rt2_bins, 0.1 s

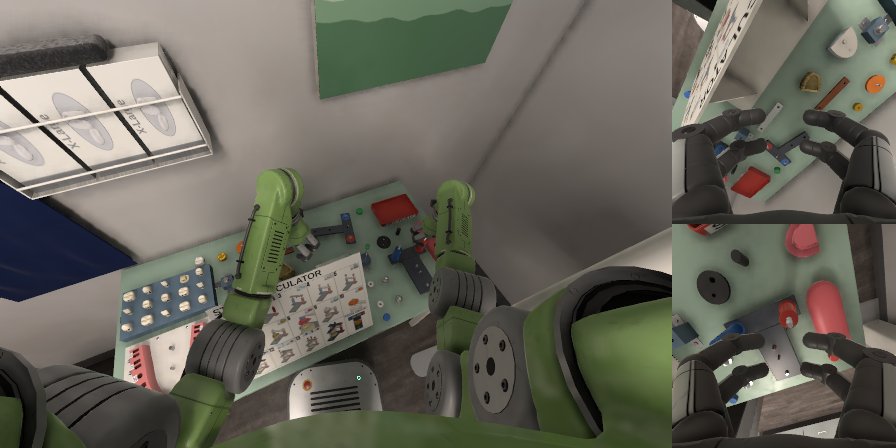R 503 -385 921, 0 0 -100, -11 -99 0, 37, tips 19 -26 130, 18 27 131, -18 25 131, -18 -25 131. L 451 64 1063, 0 1 -100, 61 79 1, 36, tips 18 26 131, 18 -26 130, -18 -26 130, -18 26 131. Base. Head -7 56. Camera 104 -10 1683, 56 -7 -83, -12 -99 0

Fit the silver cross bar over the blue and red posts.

0 126 129 128 128 127 159 182 128 128 128 128 128 128 128 128 128 128 128 128 128 126 128 128 128 128 182 128 128 128 128 128 128 128 128 128 128 128 128 128 128 128 128 128
